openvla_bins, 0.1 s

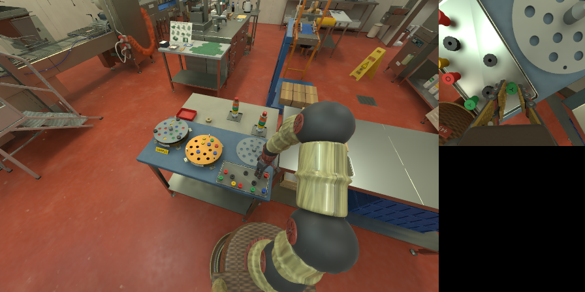R 264 182 957, 0 61 79, 75 -52 40, 26. Camera 1761, 0 -61 -79

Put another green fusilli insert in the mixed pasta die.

126 122 122 128 128 128 33
